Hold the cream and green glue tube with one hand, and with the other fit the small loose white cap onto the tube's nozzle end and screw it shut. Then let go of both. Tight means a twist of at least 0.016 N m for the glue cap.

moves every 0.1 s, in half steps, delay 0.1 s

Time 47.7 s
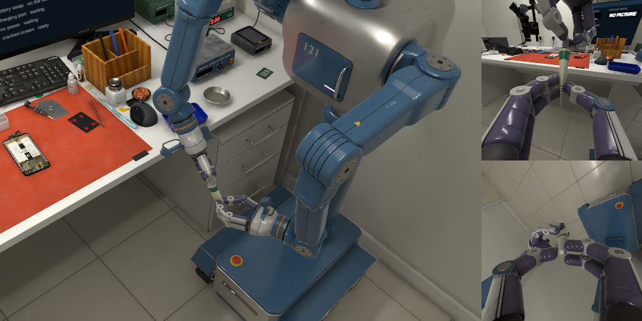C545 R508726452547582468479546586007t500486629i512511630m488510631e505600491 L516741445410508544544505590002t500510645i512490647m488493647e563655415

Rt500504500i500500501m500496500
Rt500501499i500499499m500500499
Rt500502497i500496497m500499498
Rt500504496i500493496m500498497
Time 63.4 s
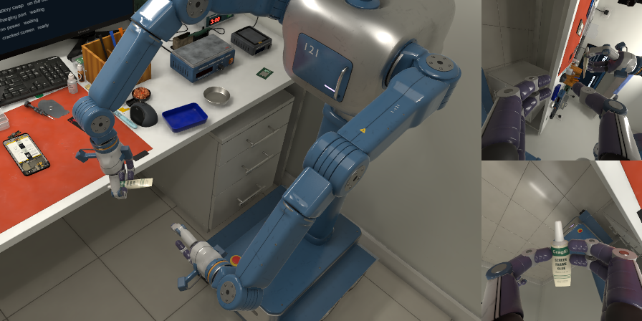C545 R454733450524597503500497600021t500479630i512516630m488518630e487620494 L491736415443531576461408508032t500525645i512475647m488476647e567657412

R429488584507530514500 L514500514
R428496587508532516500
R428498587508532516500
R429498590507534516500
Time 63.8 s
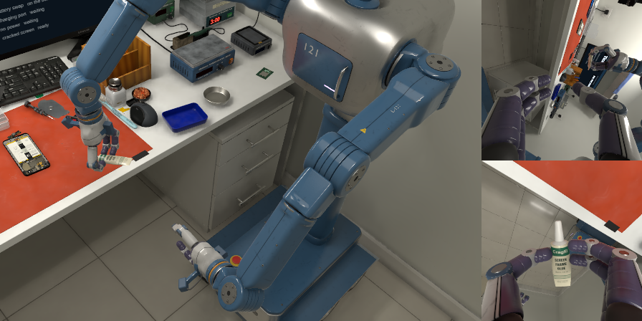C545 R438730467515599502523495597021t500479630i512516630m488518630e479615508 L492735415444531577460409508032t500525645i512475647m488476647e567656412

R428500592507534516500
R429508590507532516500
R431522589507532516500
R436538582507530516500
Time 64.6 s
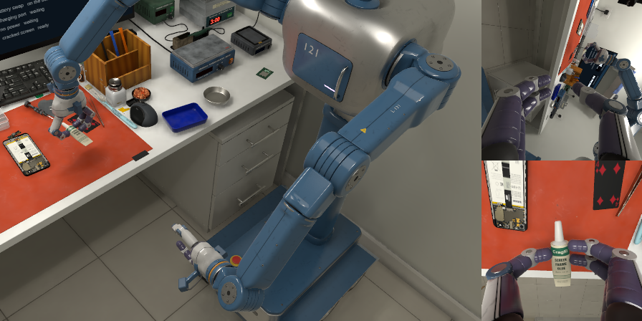C545 R409742500497600505564498577021t500479630i512516630m488518630e467627527 L492735415444531576460408508032t500525645i512475647m488476647e567656412

R483562532503512508500
R493554517502506505500
R500540511
R505526509
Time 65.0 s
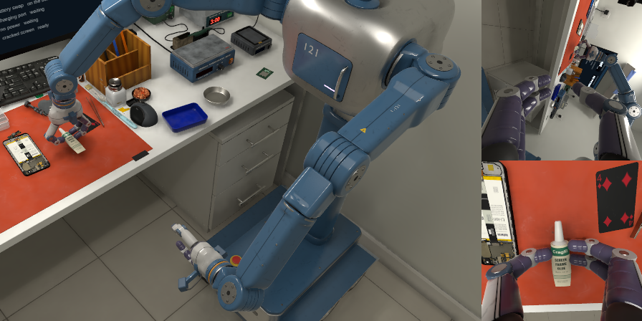C545 R403756507494600507570499571021t500479630i512516630m488518630e466641526 L492735415444531576461408508032t500525645i512475647m488476647e567656412

R506514507
R506504507
R507500509
hold
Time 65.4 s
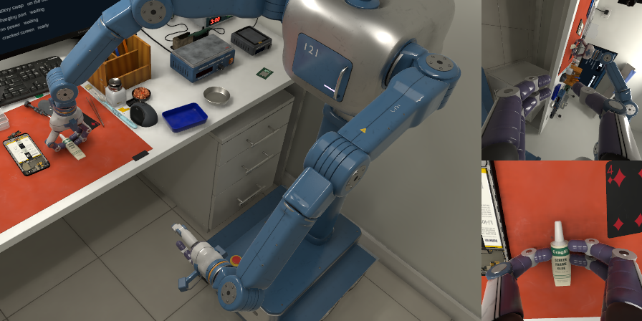C545 R403761506493600507570500571021t500479630i512516630m488518630e466646524 L492735415444531576460409508032t500525645i512475647m488476647e567656412

hold
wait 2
Rt500503498i500498499m500497499
Rt500501500i500499500m500499500
Rt500499500i500501500m500501500
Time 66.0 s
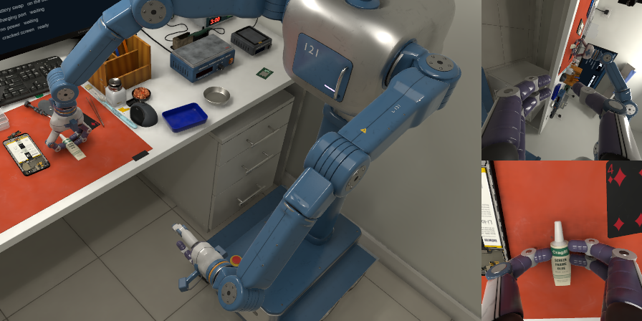C545 R403761507493600507570500571021t500479629i512516630m488518630e466646524 L492735415444531577460409508032t500525645i512475647m488476647e567656412

Rt500497500i500503500m500503500
R505496509t500495500i500505500m500505500
Rt500490500i500513500m500511500
R505494509t500492500i500511501m500511500
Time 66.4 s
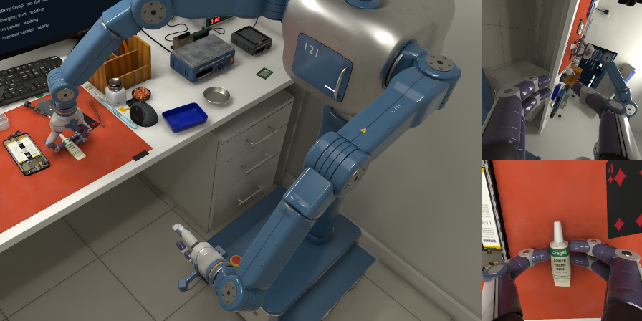C545 R403762507493600507570500571029t500474629i512520630m488521630e466646524 L492735415444531577460409508032t500525645i512475647m488476647e567656412

Rt500497500m500510500
Rm500507500
Ri500501500m500505501
R505492509m500503501
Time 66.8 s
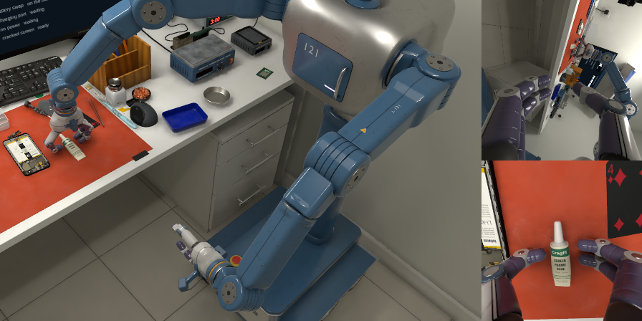C545 R403762507493600507570500571044t500469629i512529631m488531630e466646524 L492735415444531577460409508032t500525645i512475647m488476647e567656412

R505484509m500501501
R507470509m500499501
R507448509502498501500m500497500
R505432509502496501500m500497500
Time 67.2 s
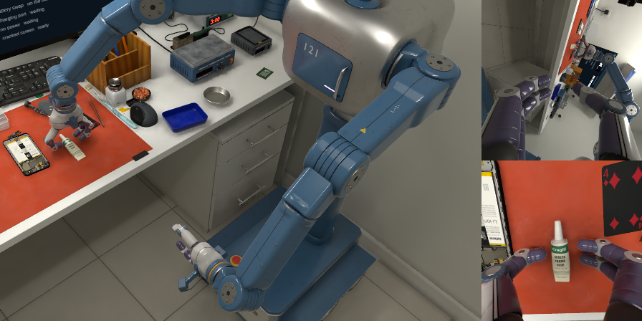C545 R403758507493600507570500571044t500470629i512529631m488532631e466643525 L492736415444531577460409508032t500525645i512475647m488476647e567656412

R505418509502494501500
R504412510503492499500
R504426510503492499500m500499500
R504446510
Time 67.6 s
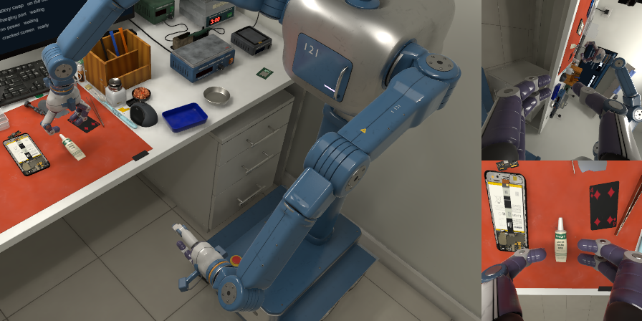C545 R403741507493599507566500576043t500470629i512529631m488530631e466629530 L492736415444531577460409508032t500525645i512475647m488476647e567656412

R504470510
R503488508
hold
hold
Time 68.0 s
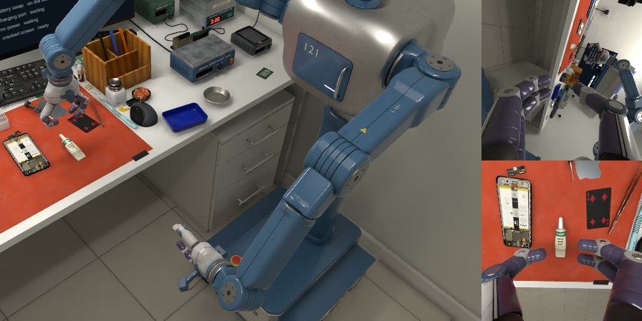C545 R403737507493599507565499576042t500470629i512529631m488529631e467625533 L492735415444531577460409508032t500525645i512475647m488476647e567656412

hold
hold
hold
hold
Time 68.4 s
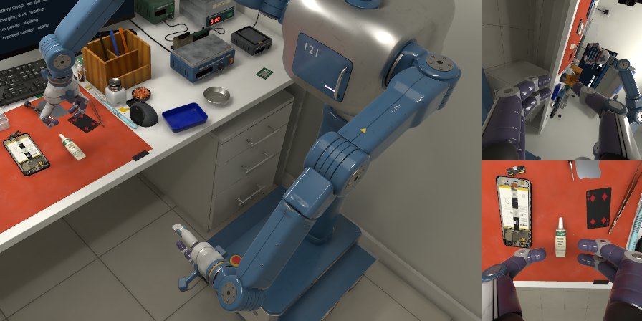C545 R403737507493599507565499576042t500470629i512529631m488529631e467625532 L492735415444531577460409508032t500525645i512475647m488476647e567656412

hold
hold
hold
hold
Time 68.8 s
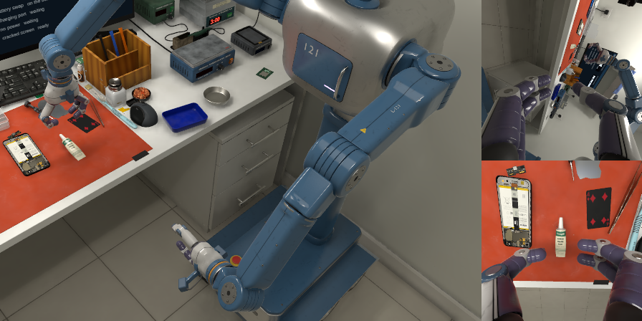C545 R403737507493599507565499576042t500470629i512529631m488529631e467625532 L492735415444531577460409508032t500525645i512475647m488476647e567656412

done
